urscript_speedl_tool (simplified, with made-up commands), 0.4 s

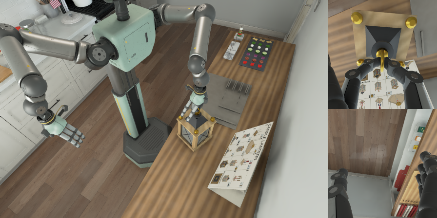R -491 764 437, 0 100 0, 97 -1 -25, 126, tips 0 -75 145, 23 74 147, 0 74 147, -23 74 147. L 136 884 661, 0 100 0, 79 0 62, 0, tips 0 8 145, 23 -95 135, 0 -6 147, -23 -96 135. Base. Camera 1188, -5 80 60, 100 6 0

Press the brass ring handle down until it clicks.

right: speedl(in_tool([0.000, 0.000, 0.000, 0.00, 0.00, 0.00]), a=5)
right: rq_move(0)
right: set_thumb([0.000, 0.000, 0.000])
right: set_index([0.000, 0.000, 0.000])
right: set_middle([0.000, 0.000, 0.000])
right: set_ring([0.000, 0.000, 0.000])
left: speedl(in_tool([-0.001, 0.001, -0.017, 0.00, 0.00, 0.00]), a=5)
left: rq_move(254)
left: set_thumb([0.000, 0.000, 0.000])
left: set_index([0.000, -0.002, -0.003])
left: set_middle([0.000, 0.000, 0.000])
left: set_ring([0.000, 0.011, 0.009])
set_base([0.000, 0.000, 0.000])
